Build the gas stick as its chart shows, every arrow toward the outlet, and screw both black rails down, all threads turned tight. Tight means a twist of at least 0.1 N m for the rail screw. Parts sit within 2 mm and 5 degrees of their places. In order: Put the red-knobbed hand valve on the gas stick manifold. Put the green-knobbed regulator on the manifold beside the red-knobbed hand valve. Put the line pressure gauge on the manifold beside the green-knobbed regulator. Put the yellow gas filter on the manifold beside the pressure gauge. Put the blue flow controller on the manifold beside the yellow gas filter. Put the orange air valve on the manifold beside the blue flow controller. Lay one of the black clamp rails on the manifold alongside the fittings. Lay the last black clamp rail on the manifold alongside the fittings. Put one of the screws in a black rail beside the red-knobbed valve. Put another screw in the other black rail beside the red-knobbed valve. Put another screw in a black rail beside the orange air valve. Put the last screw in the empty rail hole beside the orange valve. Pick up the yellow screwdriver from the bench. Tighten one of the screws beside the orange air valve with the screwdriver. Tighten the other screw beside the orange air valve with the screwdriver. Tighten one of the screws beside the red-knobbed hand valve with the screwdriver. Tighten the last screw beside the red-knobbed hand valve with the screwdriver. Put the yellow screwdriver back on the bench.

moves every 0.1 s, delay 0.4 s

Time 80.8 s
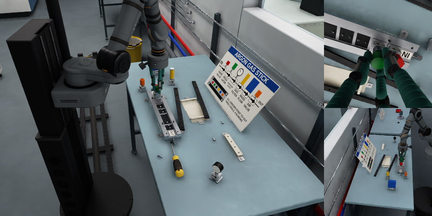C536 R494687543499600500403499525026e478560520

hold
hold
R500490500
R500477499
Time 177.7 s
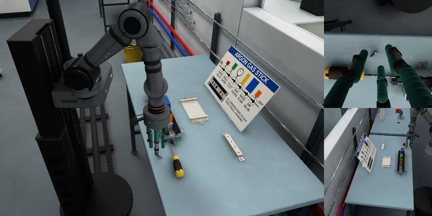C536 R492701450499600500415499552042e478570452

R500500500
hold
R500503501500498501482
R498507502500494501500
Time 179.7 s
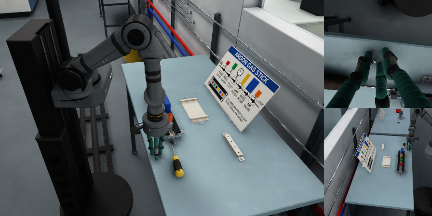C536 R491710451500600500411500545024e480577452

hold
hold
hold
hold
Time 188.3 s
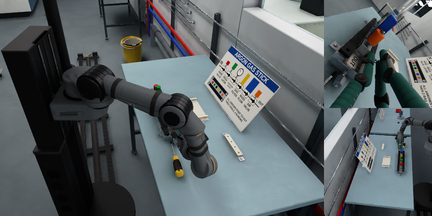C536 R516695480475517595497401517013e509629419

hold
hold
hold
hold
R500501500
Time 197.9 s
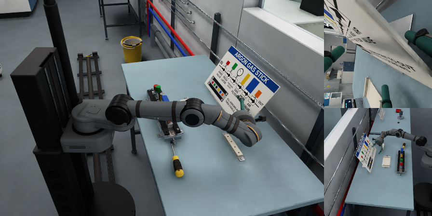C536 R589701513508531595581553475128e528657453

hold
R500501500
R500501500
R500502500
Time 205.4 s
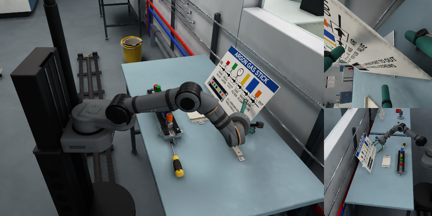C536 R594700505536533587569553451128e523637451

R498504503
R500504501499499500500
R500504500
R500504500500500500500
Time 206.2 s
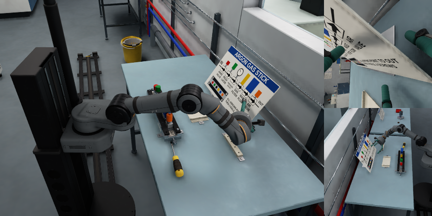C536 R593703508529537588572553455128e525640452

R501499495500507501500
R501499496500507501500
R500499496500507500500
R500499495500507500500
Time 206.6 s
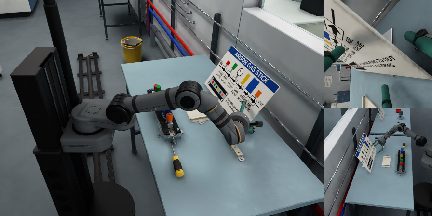C536 R593703506537536586568552449127e523637452

R500498495500507500500
R499499497500507500500
R499499498
R500500499500501501500
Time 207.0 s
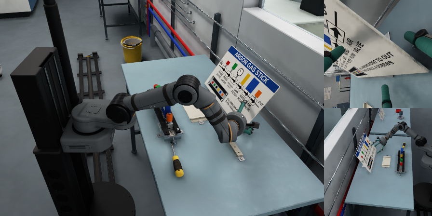C536 R593702504546537581562552441127e521631453

hold
hold
hold
hold
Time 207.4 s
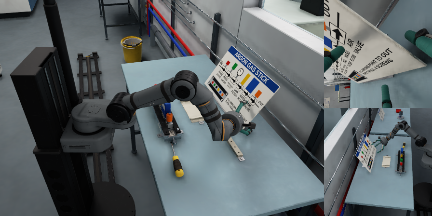C536 R593702503552537577557552437128e519627454

hold
R500497500
R500495501
R500498503501496500500
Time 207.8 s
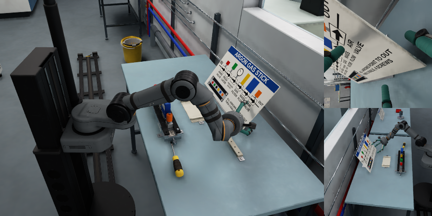C536 R593702503552537577557552437128e519627454

R501502505501492499500
R502504505501491499500
R501503506501491499500
R500503504501494500500
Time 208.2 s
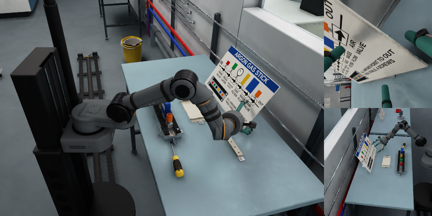C536 R593700503551537578557553437128e519627455

R500504501
R500504500
R500505500500501499500
R501503498500504499500
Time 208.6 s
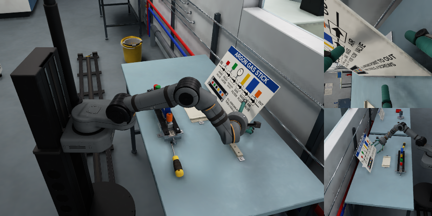C536 R594702505541535584566553446128e522633453

R502501496500506500500
R502500494500507501500
R503499493500508501500
R502499495501508501500
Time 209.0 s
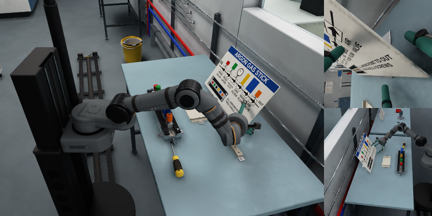C536 R594703505542534584566552446127e523636452

R502499496501508500500
R502499495500508500500
R501499494500508500500
R501500495500507500500
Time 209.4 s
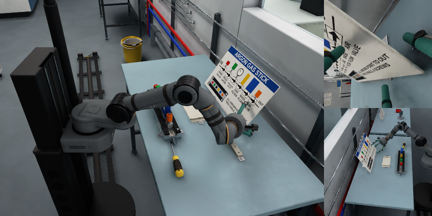C536 R595703503551535579559553439127e521632453

R501500495500507501500
R501499495500508501500
R500499496500507500500
R500500498500504500500
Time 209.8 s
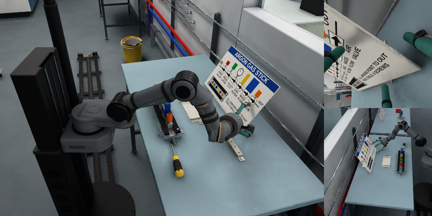C536 R595702501560534572552553433127e519628455

hold
hold
hold
R499495500
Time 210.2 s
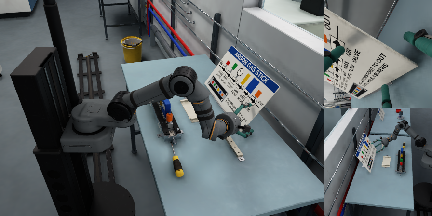C536 R595702499567534566544553427127e518625457

R499490498
R500489489499500499500
R500492479497500497500
R500492470496501495500
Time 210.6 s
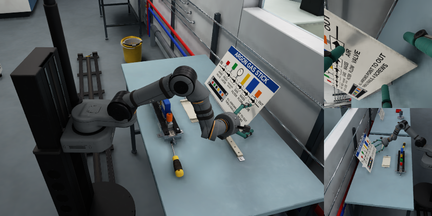C536 R595702499567535565544553427127e518624457

R500490467495501495500
R503490466494500494500
R507491465493500493500
R512493466492500492500
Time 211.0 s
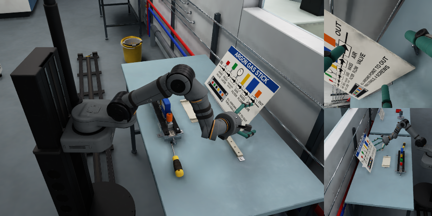C536 R595698492568535564545549425128e515622455

R517494472491500491500
R524499489493500493500
R529504507494500495500
R530507519496500496500
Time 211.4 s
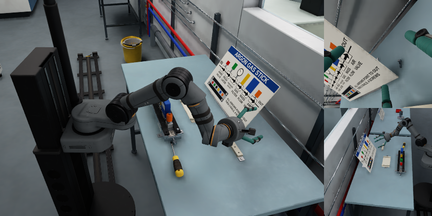C536 R597694477572534560549537421128e512620447

R527508521497501497500
R521507517
R514506513
R507504507
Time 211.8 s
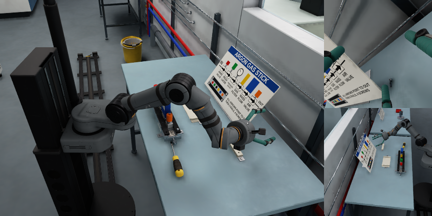C536 R608694474575533558553523419128e514625445

hold
hold
hold
R501502503501495502500
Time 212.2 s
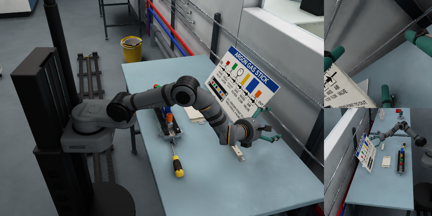C536 R616697480575533557553521418128e520631450

R501504505502491504500
R500505505502489504500
R499504506502489504500
R499504506502489503500
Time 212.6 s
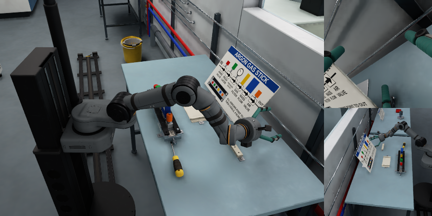C536 R616697481575533557554521418128e520631451

R499504505503490503500
R499505502502494502500
R500504501
R500503500
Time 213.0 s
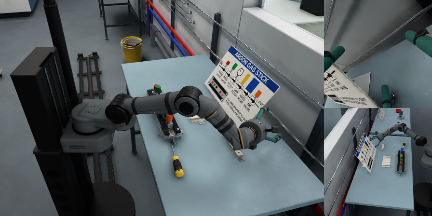C536 R617699483562535570565527429128e523639447

hold
R499501496500502500500
R498500492500503500500
R498500489500504500500
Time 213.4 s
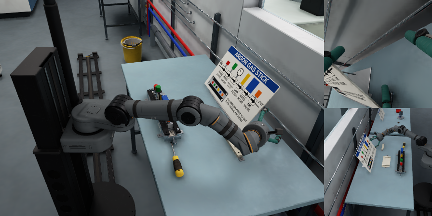C536 R616701484556535575569530434128e525648444

R498499489500504499500
R497499491500504499500
R496500492500504500500
R496500491499503500500
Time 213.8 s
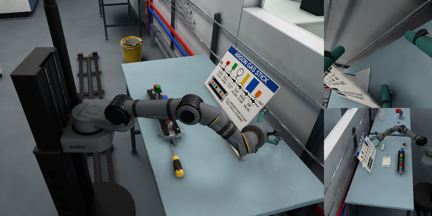C536 R616701482559534573567530432127e524646444

R496499491499503500500
R495499491500504500500
R495500492500504500500
R497500495
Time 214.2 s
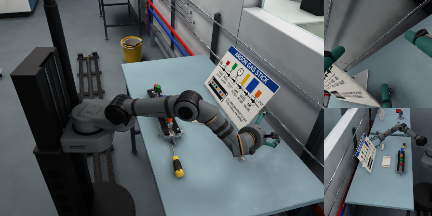C536 R614701478563534570563530428127e522641443

R499501499
hold
hold
hold
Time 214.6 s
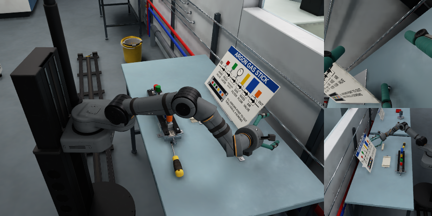C536 R612700474567534566559530425127e520637442

hold
R500497500
R501494500
R504495501500503500500
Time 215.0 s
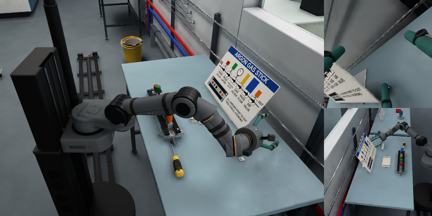C536 R612700474567534566559530425127e520637442

R508499503500506500500
R509502505500507500500
R508503503501507500500
R505503501500505500500
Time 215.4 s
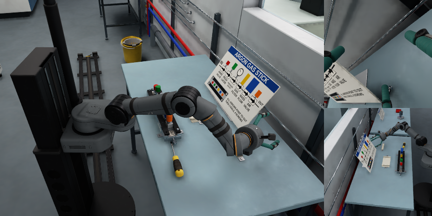C536 R612699474567534565558530424128e520636442

R502504500
R500504500
R500503499
R498501497501503500500
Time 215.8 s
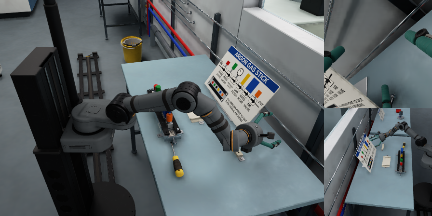C536 R616700475573534559551530419128e520634446

R495500493501505500500
R493499492500505500500
R493499492499506500500
R494499493500506500500
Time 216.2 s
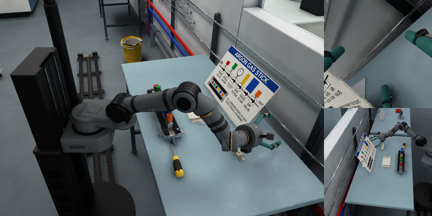C536 R616701475574534558549530418128e521635447

R493499494500505500500
R493499492500505500500
R493499492500506500500
R493499494500506500500
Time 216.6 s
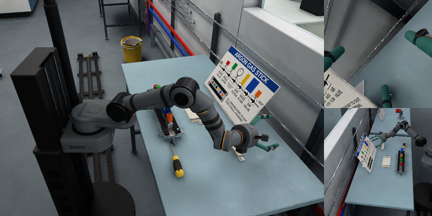C536 R613701472579534551542530414127e518630448

R492500495500506500500
R492500494500505500500
R492500495500505500500
R495500497
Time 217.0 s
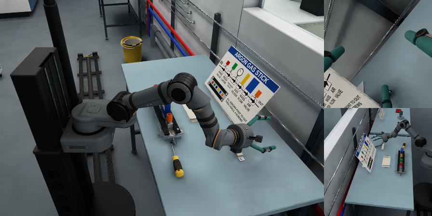C536 R609700469583534544534531411127e516627449

hold
hold
hold
R500500500499500500500
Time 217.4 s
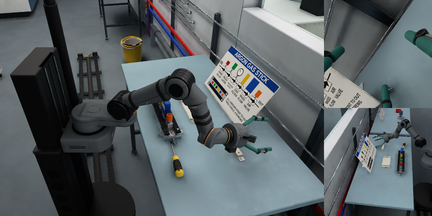C536 R606700466587534537527531409127e514623450

R500499500
R500497500
R503497501
R507499504499499499500
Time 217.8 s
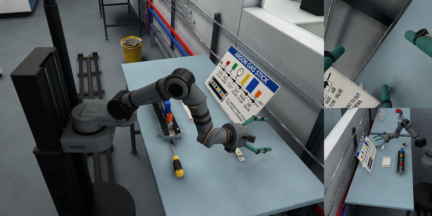C536 R606700466586534537527531409127e514623451

R510501506
R511502506498499499500
R508503504
R504504501
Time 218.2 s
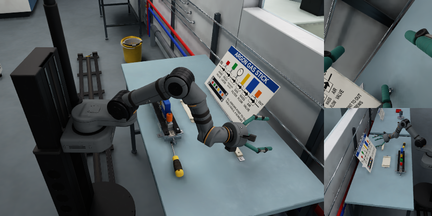C536 R607699467587534537527530408128e514623451

R501504499500500500500
R500503499
R498502498500501500500
R494501496500504500500e498495498
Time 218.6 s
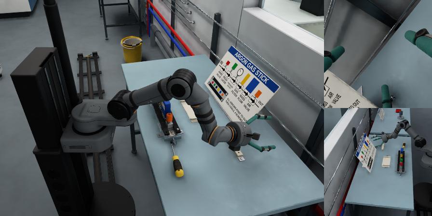C536 R610700469586534537529527408128e516625453

R492500494500505500500e497493499
R491499493500506500500
R492499495500506500500
R492500496500506500500
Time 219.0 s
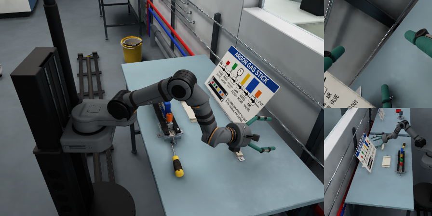C536 R610701468587534536528528408127e516626452

R491499494500506500500
R491499495499506500500
R491499497500506500500
R491499497500506500500
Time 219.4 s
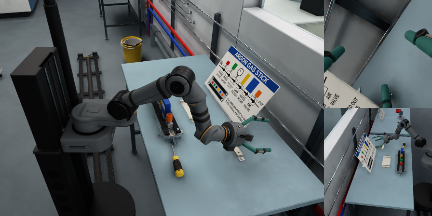C536 R606701466590534528519528406127e515622453

R491499496500506500500
R490500497500506500500
R492500498500505500500
hold
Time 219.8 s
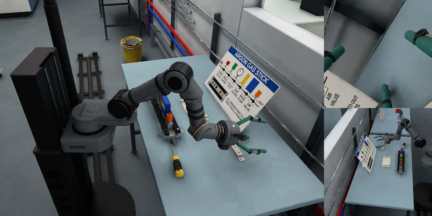C536 R602700464592534520510528404127e513620456

R500500500
hold
hold
hold
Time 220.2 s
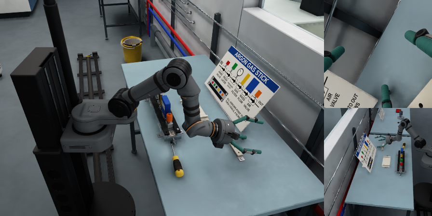C536 R598700463593534512503528404127e512618459

hold
hold
R500498500
R500494500e500494500
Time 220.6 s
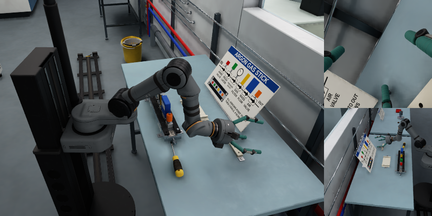C536 R598700463593534512503528404127e512618459

R500488500e501488500
R500481500e501482500
R500477500e499477500
R500474500e497475501
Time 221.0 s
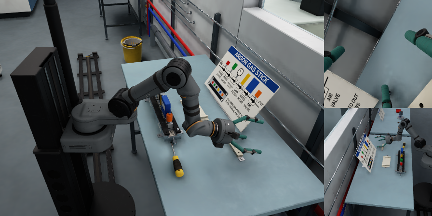C536 R598699463593534513503528404128e512618459

R500475500e497476501
R500478501e499478501
R500480500e500480500
R500482500e501482500
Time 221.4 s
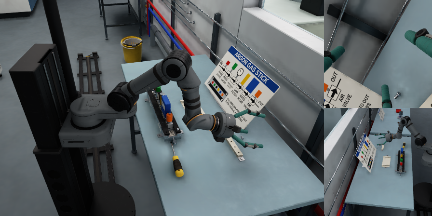C536 R598690463593534512503528404128e512610460

R500482499e501482499
R500481500e501481499
R500479500e500479500
R500479500e500479500
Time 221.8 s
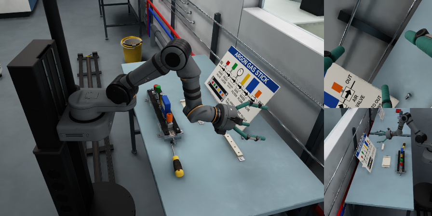C536 R598680463593534512503528404128e511600460

R500480500e500480500
R500481500e500481500
R500482500e501482500
R500487500e504485499
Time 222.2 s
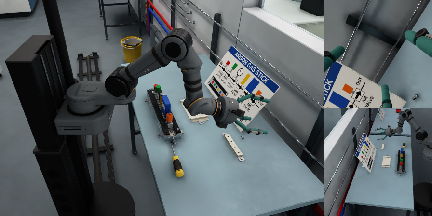C536 R598671463593534512503528404128e511591460

R500493500e504492498
hold
hold
hold
